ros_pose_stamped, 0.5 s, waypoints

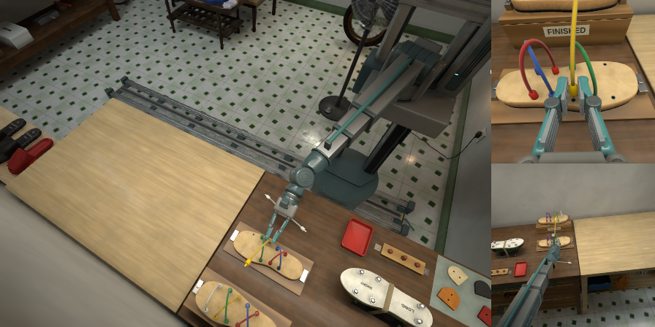R 849 -140 82, 92 5 -39, 5 -100 0, 12. Base. Camera 1109 -62 947, -45 -31 -84, -55 84 -1
pose: {position: {x: 0.8492, y: -0.1399, z: 0.0820}, orientation: {x: -0.835, y: -0.019, z: -0.550, w: 0.015}}
gripper: {position: 0.0118}
base: {forward: 0.0000, left: 0.0000, turn_left: 0.000}

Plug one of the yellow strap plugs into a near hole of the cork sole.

pose: {position: {x: 0.8502, y: -0.1394, z: 0.0770}, orientation: {x: -0.836, y: -0.020, z: -0.548, w: 0.015}}
gripper: {position: 0.0000}
